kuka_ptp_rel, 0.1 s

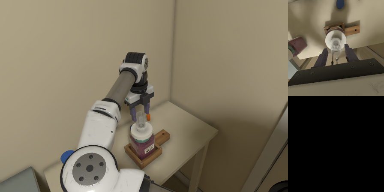R joints -34 105 78 96 74 99 123, 725 -148 244, 0 -1 -100, -15 -99 1, 54. Torso joints 619. Camera 353 218 688, 57 -60 -56, -74 -67 -4

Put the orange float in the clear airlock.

PTP_REL {A1 1.06, A2 0.94, A3 -0.70, A4 -1.79, A5 -0.50, A6 0.61, A7 0.34}
GRIP(42.0)
